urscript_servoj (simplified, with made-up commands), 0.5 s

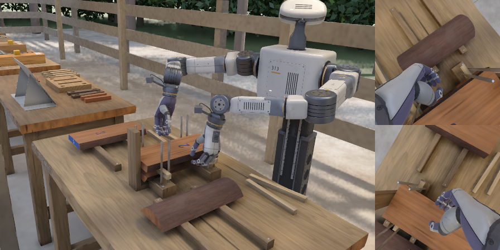R joints 70 67 -69 110 -105 80 -29, 554 -297 177, 42 61 -67, -7 -71 -70, 43, tips 15 20 124, 21 79 125, 4 76 125, -13 76 122, -27 79 109. L joints 85 7 -94 78 -106 72 -30, 592 -116 135, 6 -70 -71, -35 -68 64, 12, tips 17 -42 119, 21 -70 124, 4 -68 123, -12 -72 121, -28 -74 109. Torso joints 756. Base. Camera 1499 583 688, -73 -59 -35, -64 77 3
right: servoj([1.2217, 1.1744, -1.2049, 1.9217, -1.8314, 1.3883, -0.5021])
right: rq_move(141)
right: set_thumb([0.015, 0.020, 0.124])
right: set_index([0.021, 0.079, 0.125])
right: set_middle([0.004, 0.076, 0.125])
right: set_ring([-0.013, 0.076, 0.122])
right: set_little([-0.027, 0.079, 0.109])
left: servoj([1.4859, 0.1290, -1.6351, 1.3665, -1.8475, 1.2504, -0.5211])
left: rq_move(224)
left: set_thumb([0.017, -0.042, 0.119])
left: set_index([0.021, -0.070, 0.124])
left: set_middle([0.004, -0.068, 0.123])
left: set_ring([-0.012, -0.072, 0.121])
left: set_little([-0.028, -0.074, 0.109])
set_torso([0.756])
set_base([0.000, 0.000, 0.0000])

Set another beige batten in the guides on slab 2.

right: servoj([1.3982, 1.0049, -1.2435, 2.1252, -1.8855, 1.6169, -0.5099])
right: rq_move(190)
right: set_thumb([0.015, 0.030, 0.123])
right: set_index([0.021, 0.067, 0.124])
right: set_middle([0.004, 0.068, 0.125])
right: set_ring([-0.013, 0.069, 0.122])
right: set_little([-0.027, 0.071, 0.109])
left: servoj([1.5489, 0.4430, -1.7724, 1.7200, -2.0129, 1.1741, -0.9283])
left: rq_move(184)
left: set_thumb([0.015, -0.026, 0.125])
left: set_index([0.021, -0.069, 0.125])
left: set_middle([0.004, -0.068, 0.126])
left: set_ring([-0.012, -0.069, 0.122])
left: set_little([-0.027, -0.071, 0.109])
set_base([0.000, 0.000, -0.0002])
